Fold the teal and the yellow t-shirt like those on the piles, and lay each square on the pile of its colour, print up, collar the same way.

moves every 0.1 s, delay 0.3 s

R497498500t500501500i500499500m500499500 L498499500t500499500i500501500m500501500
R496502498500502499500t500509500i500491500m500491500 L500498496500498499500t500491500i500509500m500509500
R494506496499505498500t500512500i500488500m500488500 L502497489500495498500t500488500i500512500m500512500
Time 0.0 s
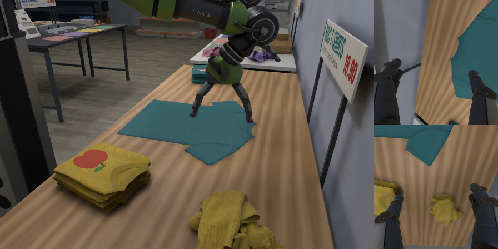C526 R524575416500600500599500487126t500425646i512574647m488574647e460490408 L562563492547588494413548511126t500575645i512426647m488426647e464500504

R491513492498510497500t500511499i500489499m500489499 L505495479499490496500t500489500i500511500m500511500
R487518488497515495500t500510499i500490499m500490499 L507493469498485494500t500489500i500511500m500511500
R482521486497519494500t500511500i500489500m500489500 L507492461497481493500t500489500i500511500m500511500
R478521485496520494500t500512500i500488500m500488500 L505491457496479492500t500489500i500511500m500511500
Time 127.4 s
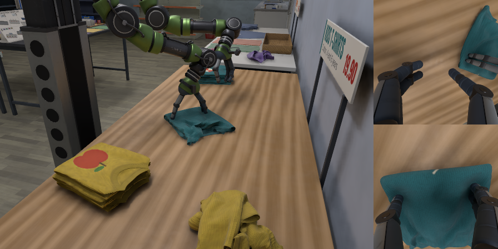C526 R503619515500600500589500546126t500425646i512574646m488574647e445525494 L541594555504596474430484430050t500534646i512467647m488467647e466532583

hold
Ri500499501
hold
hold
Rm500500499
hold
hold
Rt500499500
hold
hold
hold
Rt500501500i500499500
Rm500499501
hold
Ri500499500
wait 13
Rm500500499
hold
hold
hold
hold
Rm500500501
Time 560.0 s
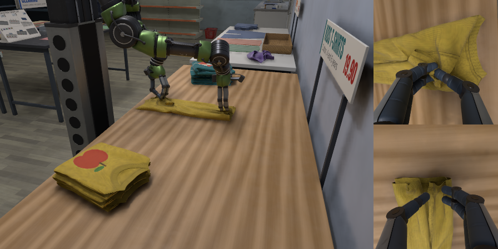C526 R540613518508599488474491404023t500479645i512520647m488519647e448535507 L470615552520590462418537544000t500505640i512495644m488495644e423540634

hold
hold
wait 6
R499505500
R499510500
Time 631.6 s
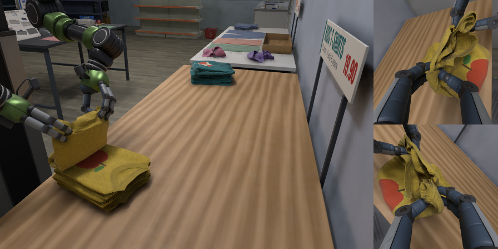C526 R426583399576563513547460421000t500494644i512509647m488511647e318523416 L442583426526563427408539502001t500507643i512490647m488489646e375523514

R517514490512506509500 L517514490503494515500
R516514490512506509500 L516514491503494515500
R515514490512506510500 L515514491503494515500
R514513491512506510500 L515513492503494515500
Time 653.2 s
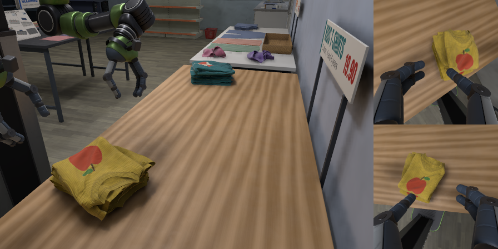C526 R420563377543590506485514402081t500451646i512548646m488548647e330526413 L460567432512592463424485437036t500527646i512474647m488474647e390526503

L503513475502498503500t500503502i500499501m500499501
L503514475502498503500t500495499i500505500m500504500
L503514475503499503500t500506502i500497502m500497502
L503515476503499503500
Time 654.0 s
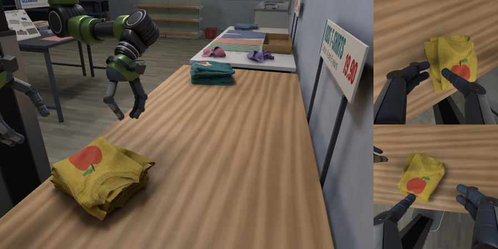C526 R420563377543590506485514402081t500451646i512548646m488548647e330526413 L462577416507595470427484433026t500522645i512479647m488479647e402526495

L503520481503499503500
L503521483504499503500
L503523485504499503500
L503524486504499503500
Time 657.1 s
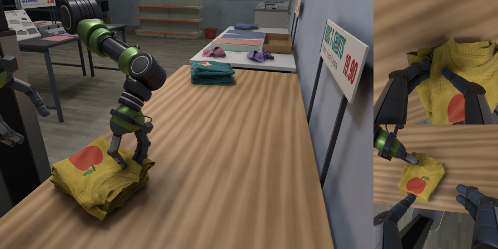C526 R420563377543590506485514402081t500451646i512548646m488548647e330526413 L465602402500600491431494428020t500520645i512484647m488482647e419521477

Lt500494500i500506500m500506500
L501500502i500506500m500506500
Lt500494500i500506500m500506500
L501500503t500493499i500507499m500506499
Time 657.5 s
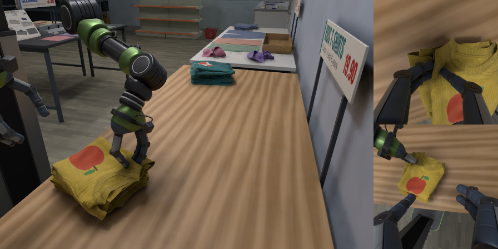C526 R420563377543590506485514402081t500451646i512548646m488548647e330526413 L466602402500600491431494428009t500515646i512490647m488488647e419521477

Lt500493499i500507499m500507499
Lt500498499m500507499
L500500502m500508499
Lt500489495i500508496m500507496
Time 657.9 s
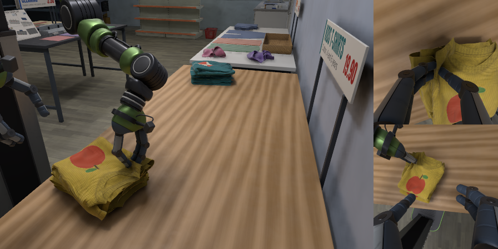C526 R420563377543590506485514402081t500451646i512548646m488548647e330526413 L466602403500600491431494428003t500513647i512494648m488492648e419521477

Lt500476488i500517491m500516491
Lt500465479i500526484m500524485
Lt500463476i500529482m500527483
Lm500527484
Lt500464477
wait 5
L500498501
L500496501
L500493502
L500491502
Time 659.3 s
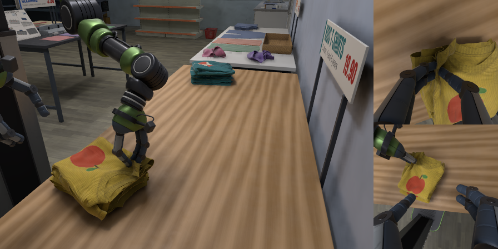C526 R420563377543590506485514402081t500451646i512548646m488548647e330526413 L466602403500600491431494428001t500513646i512495648m488495647e419521477

L499491504499499500500
L499490506498498501500
L499492508498496502500
L499492509497495502500
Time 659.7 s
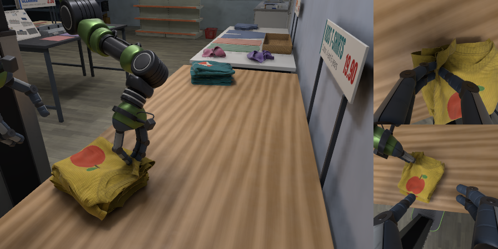C526 R420563377543590506485514402081t500451646i512548646m488548647e330526413 L466600403500600491431494428001t500513646i512495648m488495647e418521478

L499494508497496502500
L500495506497497502500
L500497504
hold
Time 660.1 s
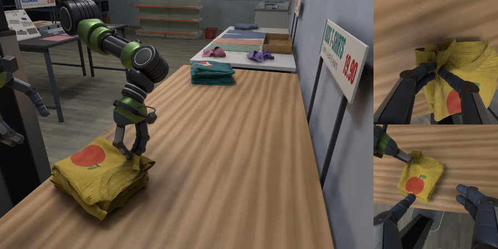C526 R420563377543590506485514402081t500451646i512548646m488548647e330526413 L466598406499599488434490425001t500513646i512495648m488495647e416522482

L499499501500499500500
hold
hold
hold
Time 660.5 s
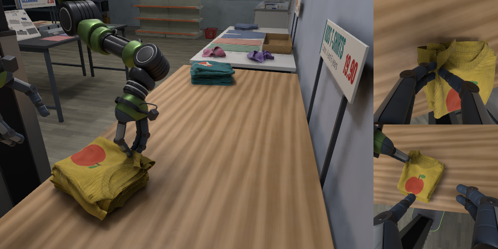C526 R420563377543590506485514402081t500451646i512548646m488548647e330526413 L466597407498599487436488424001t500513646i512495648m488495647e416523483

R498501504498498500500t500508500i500491500m500492500
R497504507496495499500t500512500i500488500m500488500
R496507512493491499500t500512500i500488500m500488500
R495510515491488498500t500512500i500488500m500488500
R495511517490486498500t500503500i500498500m500498500
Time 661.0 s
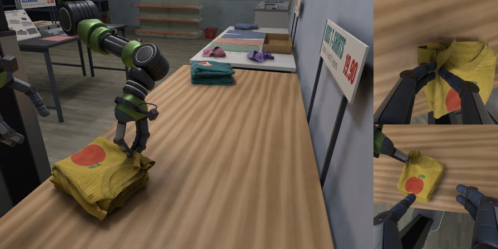C526 R420563377543590506486513402073t500455646i512544646m488544647e329525413 L466597407498599487436489424001t500513646i512495648m488495647e415523483

R494512517489485497500t500515497i500489498m500489498
R494512517489484497500t500505500i500495500m500495500
R494512517489484497500m500495500
R495512517489485498500t500508498i500493499m500493499
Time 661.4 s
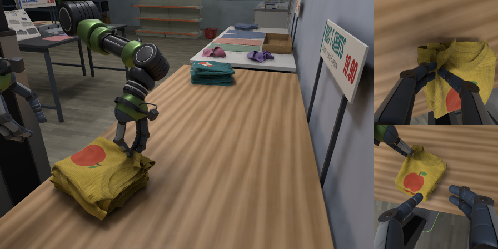C526 R419566381544590503499504400050t500466646i512534646m488534647e326525415 L466597407498599487436489424001t500513646i512495648m488495647e415523483

R496512516489485498500t500499500i500500501m500499500
R496513516489485498500
R496514516489485498500i500503501m500503501
R496514516489485498500i500501500
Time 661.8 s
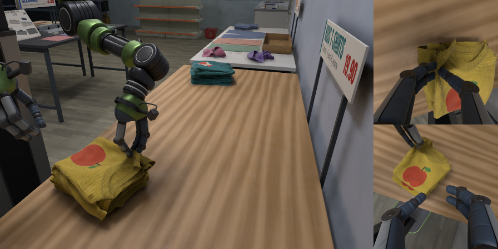C526 R417570387546589499517491402033t500476644i512526646m488525646e321524416 L466597407498599487436489424001t500513646i512495648m488495647e415523483

R497515516489485498500
R498515516489485498500
R499516516489485499500
R500517516488485500500
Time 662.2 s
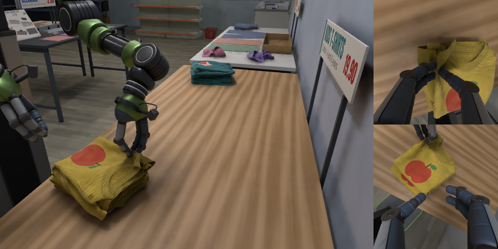C526 R416575391549587497533478408039t500471645i512528647m488528647e317523416 L466597407498599487436489424001t500513646i512495648m488495647e415523483

R501519516488485500500
R503520516488485501500
R504521515488486501500
R506522515488486502500
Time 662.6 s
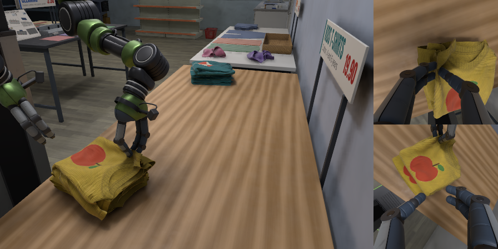C526 R416581396551586494547466419039t500471645i512528647m488528647e315523413 L466597407498599487436489424001t500513646i512495648m488495647e415523483

R507523514488487503500
R509524514488487503500
R508523513488488503500
R507520511490489502500
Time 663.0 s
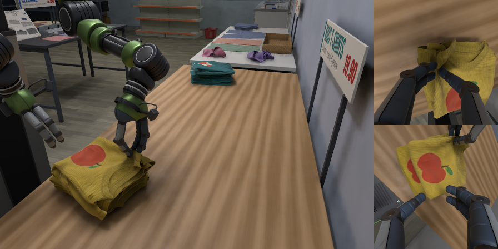C526 R418588401551586490560457433039t500471645i512528647m488528647e316523409 L466597407498599487436489424001t500513646i512495648m488495647e415523483

R506515509492492502500
R503509506495495501500
hold
hold
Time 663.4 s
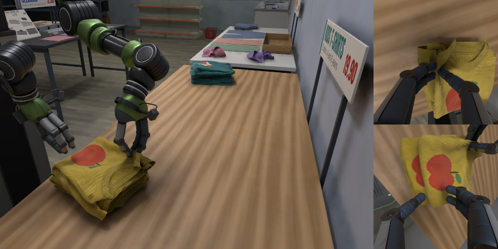C526 R421595405550586486569451447039t500471645i512528647m488528647e321525405 L466597407498599487436489424001t500513646i512495648m488495647e415523483

hold
R499502500
R500504500
R501507499
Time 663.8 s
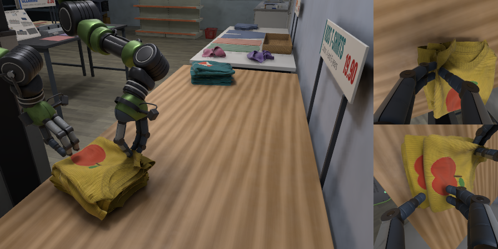C526 R422597406550585484571450451039t500471645i512528647m488528647e322525405 L466597407498599487436489424001t500513646i512495648m488495647e415523483

R502509499
R502510499
R502510499
R501508499
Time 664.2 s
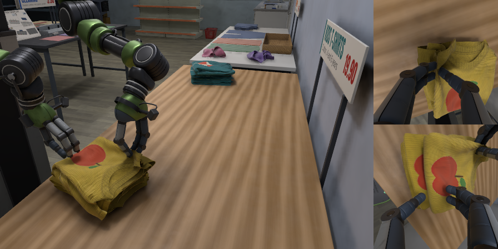C526 R422599405549585484571450451039t500471645i512528647m488528647e322525405 L466597407498599487436489424001t500513646i512495648m488495647e415523483

R501506499
R500504500
hold
Rt500498501
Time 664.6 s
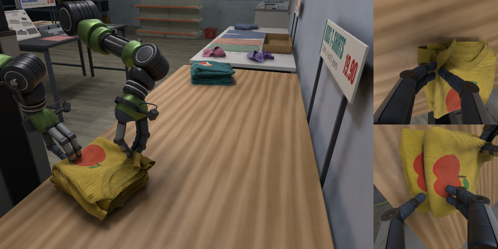C526 R423602405550585485571450451039t500472645i512528647m488528647e324525405 L466597407498599487436489424001t500513646i512495648m488495647e415523483

Rt500497501
hold
Rt500496501
Rt500501501i500496500m500497500
Rt500504501i500495500m500495500
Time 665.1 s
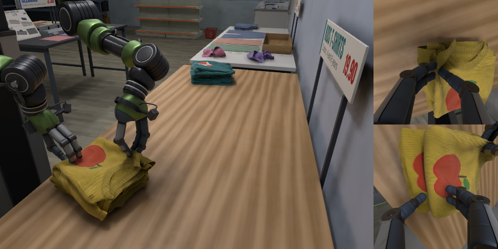C526 R423602405549586485571450451038t500472645i512528647m488528647e324525405 L466597407498599487436489424001t500513646i512495648m488495647e415523483

R499501500i500495500m500495500
Rt500505500i500495500m500495500
Rt500506500i500495500m500495500
Rt500506500i500495500m500495500
R499500501t500506500i500495500m500495500
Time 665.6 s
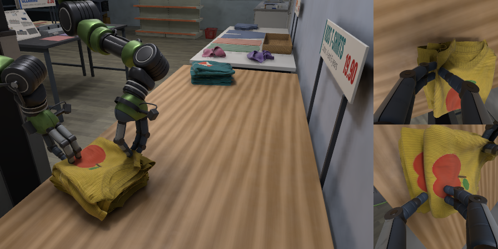C526 R423603405549586485571450451029t500477646i512522647m488523647e324525405 L466597407498599487436489424001t500513646i512495648m488495647e415523483

Rt500506500i500495500m500495500
Rt500506500i500495500m500495500
Rt500506500i500495500m500494500
Rt500506500i500494500m500494500
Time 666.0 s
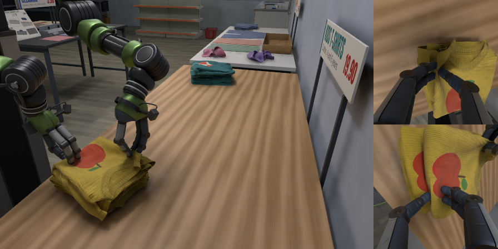C526 R423603405549586484571450451016t500484646i512517647m488518647e324525405 L466597407498599487436489424001t500513646i512495648m488495647e415523483

Rt500506500i500494500m500494500
Rt500506499i500494499m500493499
Rt500507499i500494499m500493499
Rt500507499i500493499m500492498
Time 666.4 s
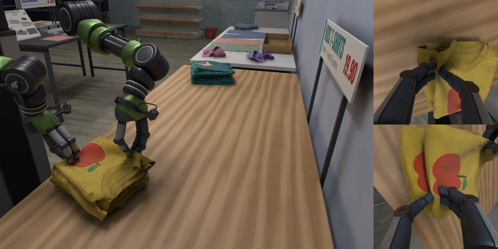C526 R423603405550585484571450451004t500491646i512511647m488513648e324525405 L466597407498599487436489424001t500513646i512495648m488495647e415523483

Rt500501499m500494498
Ri500492499m500496498
Rt500508497i500494497m500492497
Rt500522489i500485492m500483492
Rt500532480i500476486m500474487
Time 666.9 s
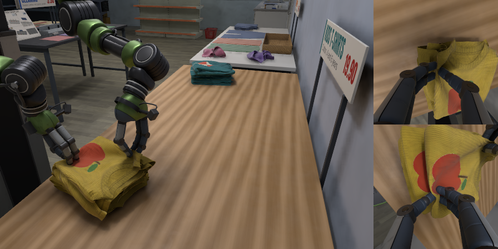C526 R423603405550585484571450451001t500491647i512508648m488511648e324525405 L466597407498599487436489424001t500513646i512495648m488495647e415523483

Rt500534476i500472483m500471484
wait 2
R499501500
hold
R500502500
hold
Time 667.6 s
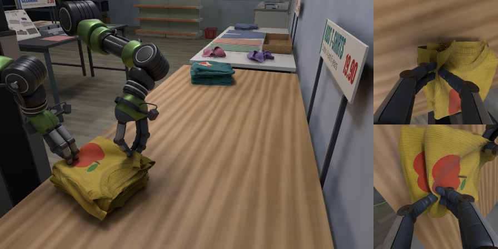C526 R423603405550585484571450451000t500496645i512507647m488510647e324525405 L466597407498599487436489424001t500513646i512495648m488495647e415523483

hold
R499501501
R499502501
hold
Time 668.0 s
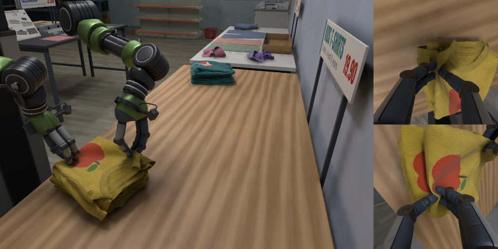C526 R423603405550585484571450451000t500496645i512507647m488510647e324525405 L466597407498599487436489424001t500513646i512495648m488495647e415523483

hold
R499502500
hold
R500503500
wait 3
